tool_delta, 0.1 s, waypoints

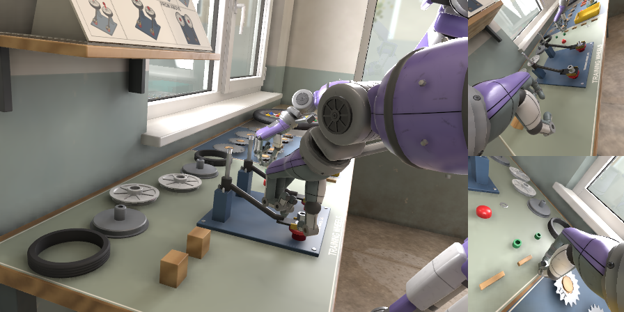R 136 333 1152, -1 100 0, -99 -1 -16, 5, tips 15 32 125, 16 60 127, 7 44 74, -10 40 66. L 112 247 518, -1 100 1, 44 1 -90, 19, tips 16 -23 107, 17 -71 107, 6 -43 74, -10 -40 66. Base. Camera 349, 3 27 96, 99 -10 0

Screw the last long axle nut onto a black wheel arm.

R500500501501499499495t502517493i503482492m500500497r500500497 L500500500500499500499t501499500i500500500m500500499r500500500 B500500500
